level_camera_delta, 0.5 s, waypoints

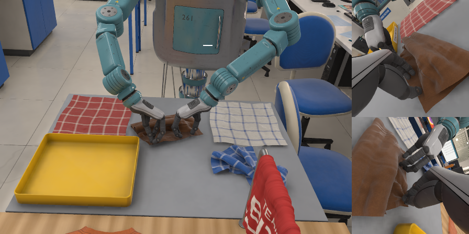R -42 660 841, 5 96 -26, 100 -7 -6, 0, tips 11 43 124, 20 43 123, 4 51 126. L 67 669 895, -2 100 -1, 96 2 27, 31, tips 15 -24 125, 22 -70 126, 4 -70 126. Base. Camera 685, 3 56 83, 100 -5 0

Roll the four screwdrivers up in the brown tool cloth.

R500500500t506521491i499493496m501492496 L497503500500500500489t500493500i500507500m500505500 B500500500
